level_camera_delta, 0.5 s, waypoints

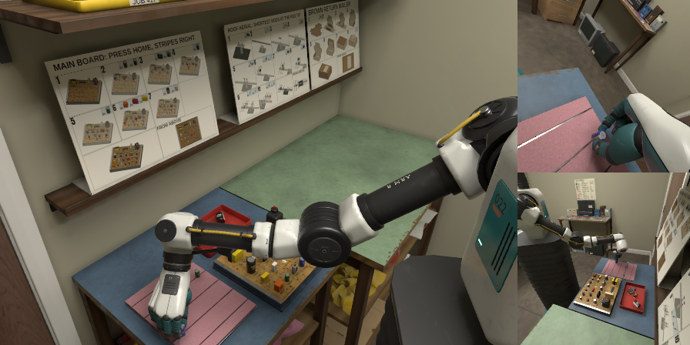R -168 730 544, 0 100 0, -16 0 -99, 5, tips 15 33 125, 16 60 126, 7 44 74, -10 40 66, -21 39 60. Base. Camera 735, 0 52 86, 100 -1 0

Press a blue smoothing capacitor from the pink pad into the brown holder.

R500491500500500500495t501516495i502485495m500500495r500500495l501501496 B500500500
